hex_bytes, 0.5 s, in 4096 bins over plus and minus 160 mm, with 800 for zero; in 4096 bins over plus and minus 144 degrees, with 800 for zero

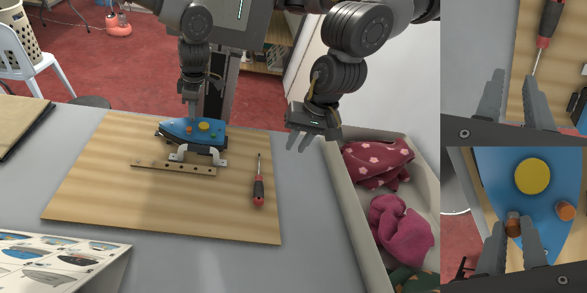R -39 478 559, 0 100 0, -6 0 -100, 16. L 244 403 371, 0 100 0, -98 0 18, 22. Camera 1367, 8 75 65, 99 -11 0

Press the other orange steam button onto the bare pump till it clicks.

8047F5853800800800ED3800800800800800800CD8
